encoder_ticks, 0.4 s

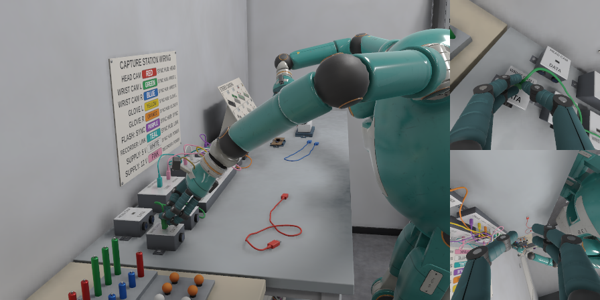R joints 67 91 -64 92 -33 77 16, 414 -309 1005, -12 74 -67, -97 7 25, 23, tips 0 -21 145, 12 19 147, -12 19 147. L joints 77 79 -90 100 -142 38 12, 598 393 877, 69 8 -72, 38 -88 27, 1, tips 0 3 142, 12 -13 147, -12 -18 147. Torso joints 473. Base. Camera 201 1360 1275, 25 -94 -24, -97 -25 -3
2814,3087,1317,3094,1670,2922,2230,23,0,-21,145,12,19,147,-12,19,147,2924,2952,1027,3184,434,2481,2184,1,0,3,142,12,-13,147,-12,-18,147,473,0,0,2048

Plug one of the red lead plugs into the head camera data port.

2817,3085,1317,3092,1669,2923,2233,23,0,-20,145,12,19,147,-12,20,147,2916,2940,1025,3169,432,2472,2185,0,0,0,141,12,-7,145,-12,-21,147,472,0,0,2048
